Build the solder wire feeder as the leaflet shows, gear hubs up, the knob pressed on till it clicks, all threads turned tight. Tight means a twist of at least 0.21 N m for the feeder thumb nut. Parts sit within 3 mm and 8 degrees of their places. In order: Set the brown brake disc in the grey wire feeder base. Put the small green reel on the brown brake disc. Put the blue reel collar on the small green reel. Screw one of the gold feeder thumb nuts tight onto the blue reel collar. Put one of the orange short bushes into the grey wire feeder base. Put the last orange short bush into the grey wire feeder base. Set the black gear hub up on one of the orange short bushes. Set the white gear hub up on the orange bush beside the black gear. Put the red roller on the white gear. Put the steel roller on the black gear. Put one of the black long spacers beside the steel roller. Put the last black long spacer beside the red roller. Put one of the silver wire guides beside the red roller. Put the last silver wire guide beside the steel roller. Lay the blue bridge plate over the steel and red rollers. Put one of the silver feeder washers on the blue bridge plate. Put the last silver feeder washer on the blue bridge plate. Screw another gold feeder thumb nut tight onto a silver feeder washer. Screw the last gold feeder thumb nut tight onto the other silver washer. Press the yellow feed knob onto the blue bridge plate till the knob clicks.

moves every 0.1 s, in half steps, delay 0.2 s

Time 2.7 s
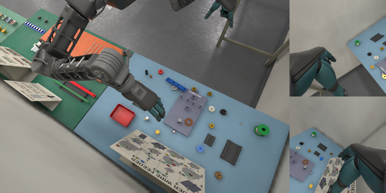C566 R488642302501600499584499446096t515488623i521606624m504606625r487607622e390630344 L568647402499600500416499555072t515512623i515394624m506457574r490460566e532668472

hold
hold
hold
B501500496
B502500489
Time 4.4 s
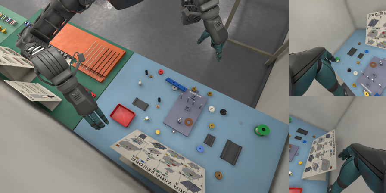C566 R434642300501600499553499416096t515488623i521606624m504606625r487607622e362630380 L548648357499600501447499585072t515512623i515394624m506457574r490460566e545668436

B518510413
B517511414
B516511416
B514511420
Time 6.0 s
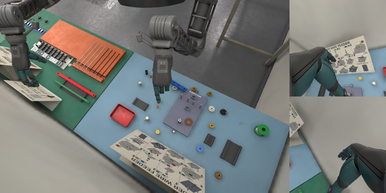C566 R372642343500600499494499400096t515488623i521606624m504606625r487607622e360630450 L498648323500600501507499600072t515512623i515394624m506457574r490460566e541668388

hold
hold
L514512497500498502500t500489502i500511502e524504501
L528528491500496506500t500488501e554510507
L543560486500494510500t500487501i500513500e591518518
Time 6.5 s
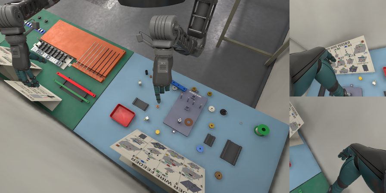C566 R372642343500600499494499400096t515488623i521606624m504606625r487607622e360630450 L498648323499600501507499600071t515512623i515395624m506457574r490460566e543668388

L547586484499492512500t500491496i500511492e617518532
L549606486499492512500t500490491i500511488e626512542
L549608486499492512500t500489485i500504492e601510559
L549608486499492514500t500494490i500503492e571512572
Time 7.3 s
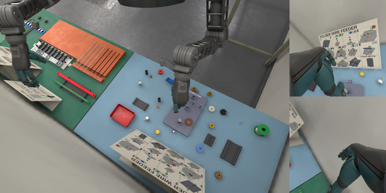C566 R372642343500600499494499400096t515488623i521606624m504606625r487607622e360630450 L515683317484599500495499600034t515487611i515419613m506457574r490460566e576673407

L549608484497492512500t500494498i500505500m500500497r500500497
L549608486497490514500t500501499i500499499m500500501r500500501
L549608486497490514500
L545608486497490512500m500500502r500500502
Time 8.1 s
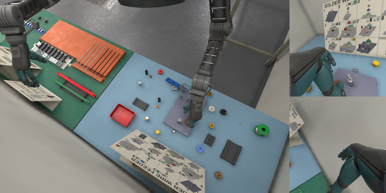C566 R372642343500600499494499400096t515488623i521606624m504606625r487607622e360630450 L533727311467594495483499599032t516486609i516420610m506456574r490460566e582673421

L510548498
L506524498500498502500
hold
hold
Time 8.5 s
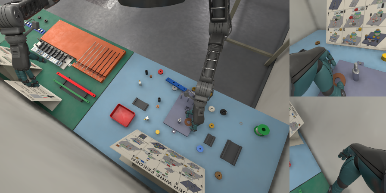C566 R372642343500600499494499400096t515488623i521606624m504606625r487607622e360630450 L537739310463593493480500598032t516486609i516420610m506456574r490460566e580673421

hold
L500502502
L502504506
L504506510
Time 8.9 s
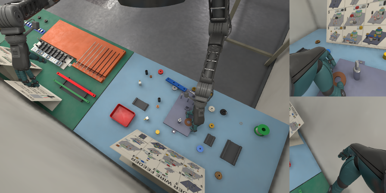C566 R372642343500600499494499400096t515488623i521606624m504606625r487607622e360630450 L537739310463593493479500598032t516486609i516420610m506456574r490460566e580674421

L506506510
L504508506
L500510500
L498512500
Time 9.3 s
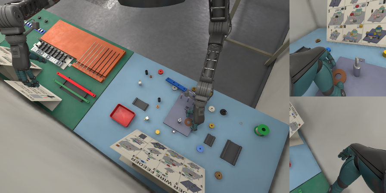C566 R372642343500600499494499400096t515488623i521606624m504606625r487607622e360630450 L538741312463593493479500598032t516486609i516420610m506456574r490460566e581673422

L498512500
L500512500
L500512500
L500512500
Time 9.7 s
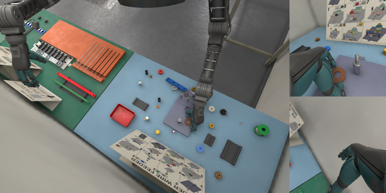C566 R372642343500600499494499400096t515488623i521606624m504606625r487607622e360630450 L537743312463593493479500598032t516486609i516420610m506456574r490460566e580674422

L500500502
L500498502
hold
hold
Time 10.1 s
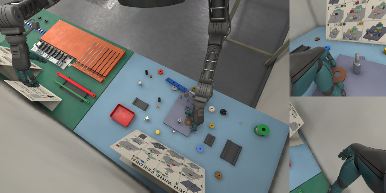C566 R372642343500600499494499400096t515488623i521606624m504606625r487607622e360630450 L537743312463593493480499598032t516486609i516420610m506456574r490460566e580674422

Lt499501500
hold
Lt501495498i501505498
Lt501495498
hold
Lt500496499i500505500
Lt500496499i500505500
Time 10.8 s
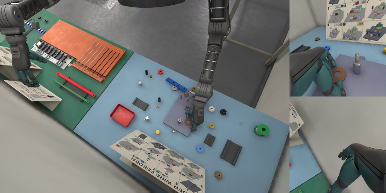C566 R372642343500600499494499400096t515488623i521606624m504606625r487607622e360630450 L537743312463593493479500598025t516481607i517426608m506456574r490460566e580674422

Li501505500
Lt500498499i500503498r500500499
L500502500t500494498i501507497m500500497r500500497
Lt501490498i502510496
L500502500m500500497r500500497
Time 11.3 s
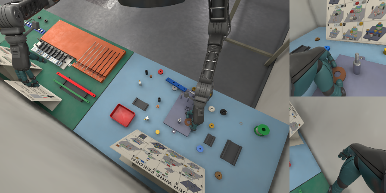C566 R372642343500600499494499400096t515488623i521606624m504606625r487607622e360630450 L537743312463593493479500598024t516481607i516427608m506456574r490460566e580674422

Lm500500497r500500497
L498504500m500500497
L498502500m500500497r500500497
hold
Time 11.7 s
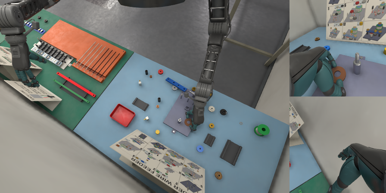C566 R372642343500600499494499400096t515488623i521606624m504606625r487607622e360630450 L537743312463593493479500598024t517481607i517427608m506456569r490460561e580674422

Lt500490497m500500497r500499497
hold
Lm500500497r500499498
hold
Lm500499498r500499499
L500498500
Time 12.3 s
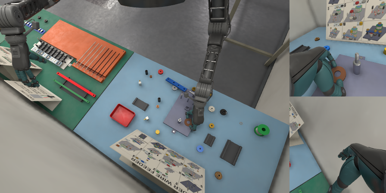C566 R372642343500600499494499400096t515488623i521606624m504606625r487607622e360630450 L537743312463593493479500598024t517481607i517427608m506456564r490458557e580674422

L500482500
L500458500
L498428500
L492406500
L480400501
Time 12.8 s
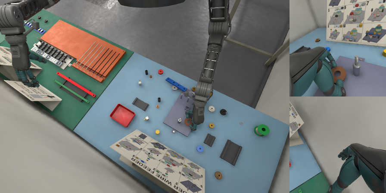C566 R372642343500600499494499400096t515488623i521606624m504606625r487607622e360630450 L537736312463593493479500598025t517481607i517427608m506455563r490458556e581673423

L466408502
L450452502
L442498501
L450530502
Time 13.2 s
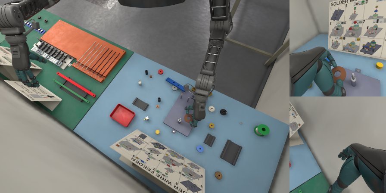C566 R372642343500600499494499400096t515488623i521606624m504606625r487607622e360630450 L531719312463593492479500598025t517481607i517427608m506455563r490458556e580674424

L468532502
L488520501
L498508500
hold
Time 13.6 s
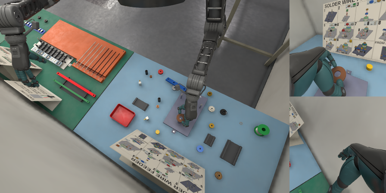C566 R372642343500600499494499400096t515488623i521606624m504606625r487607622e360630450 L524724313463593493479499598025t517481607i517427608m506455563r490458556e574675423

hold
hold
L498502500498500500500
L498506498
L498510498498500498500
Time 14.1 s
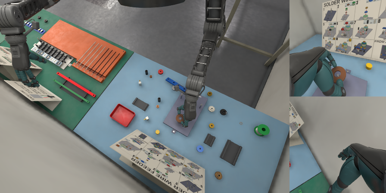C566 R372642343500600499494499400096t515488623i521606624m504606625r487607622e360630450 L524724313463593493480500598025t517481607i517427608m506455563r490458556e574675423

L500510498
L500510500
L500512500
L500512500
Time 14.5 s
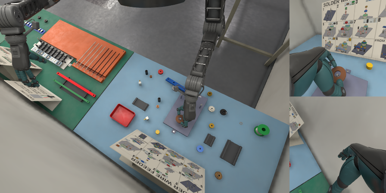C566 R372642343500600499494499400096t515488623i521606624m504606625r487607622e360630450 L524726312464593491480501598025t517481607i517427608m506455563r490458556e574675423

L500512500
L500512500
L500512500
L500512500
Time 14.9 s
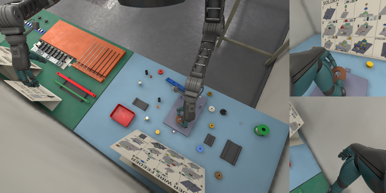C566 R372642343500600499494499400096t515488623i521606624m504606625r487607622e360630450 L524728312464593491479501598025t517481607i517427608m506455563r490458556e573676423

L500512500
L500514500
L500512500
L500512500
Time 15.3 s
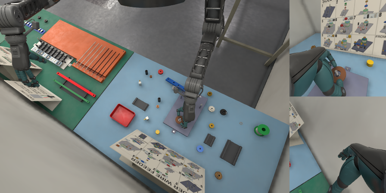C566 R372642343500600499494499400096t515488623i521606624m504606625r487607622e360630450 L524731312464593492479501598025t517481607i517427608m506455563r490458556e573676423

L500512500
L500512500
L500512500
L500512500
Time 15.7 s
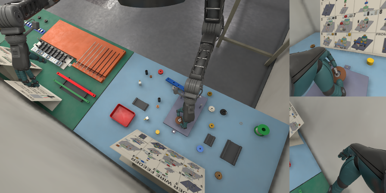C566 R372642343500600499494499400096t515488623i521606624m504606625r487607622e360630450 L524733312464593491479501598025t517481607i517427608m506455563r490458556e572676423

L500514500
L498514500
L498512500
L498512500
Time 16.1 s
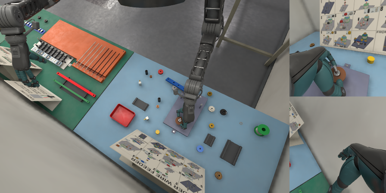C566 R372642343500600499494499400096t515488623i521606624m504606625r487607622e360630450 L524736312464593491479501598025t517481607i517427608m506455563r490458556e572676423

L500512500
L500512500
L500512500
L498514500
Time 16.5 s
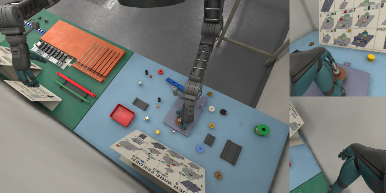C566 R372642343500600499494499400096t515488623i521606624m504606625r487607622e360630450 L524738312464593491480501598025t516481607i517427608m506455563r490458556e571676422

L498514500
L500512500
L500512500
L500512500
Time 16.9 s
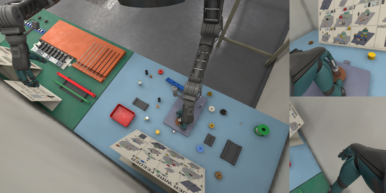C566 R372642343500600499494499400096t515488623i521606624m504606625r487607622e360630450 L524741312464593491479501598025t516481607i517427608m506455563r490458556e571676422

L500512500
L500512500
L500510500
L500500500
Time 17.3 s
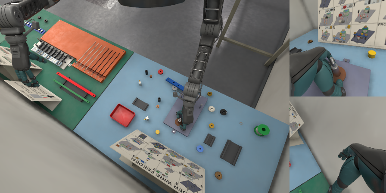C566 R372642343500600499494499400096t515488623i521606624m504606625r487607622e360630450 L524743312464593491480501598025t517481607i517427608m506455563r490458556e570676422

hold
hold
hold
hold
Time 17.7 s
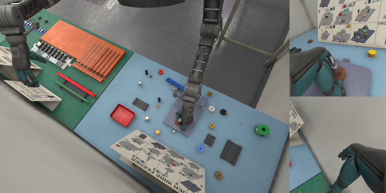C566 R372642343500600499494499400096t515488623i521606624m504606625r487607622e360630450 L524743312464593491480501598025t517481607i517427608m506455563r490458556e570676422

hold
L500498500t500492498i500508497r500499499
Lt500497499i500503499
L500498500t499501500i500499500r500501500
L500494500t498503501i500497500r500501501
L500472500t499506503i500495500
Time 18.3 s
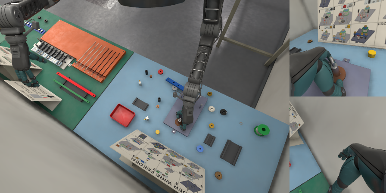C566 R372642343500600499494499400096t515488623i521606624m504606625r487607622e360630450 L524743312464593491479501598025t517481607i517427608m506455563r490457556e570676422

L502446500t500508509i499487513m500501504r500501504
L510418498500498498500t500510513i499488515m500500506r500501505
L526408497502496496500i499492510m500500506r500502506
L561428491502490494500t498504505m500500506r500501505
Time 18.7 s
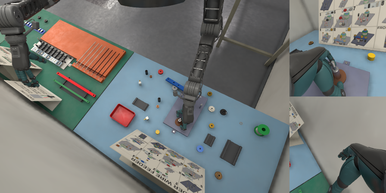C566 R372642343500600499494499400096t515488623i521606624m504606625r487607622e360630450 L524736312464593491479501598037t516488614i516416617m506456565r490459559e572676423

L595462489502486490500m500501505r500500504
L613488487504484490500t500499500
L617496486504484490500t501501500e546486496
L619500484504484490500t500501500m500500501r500500501
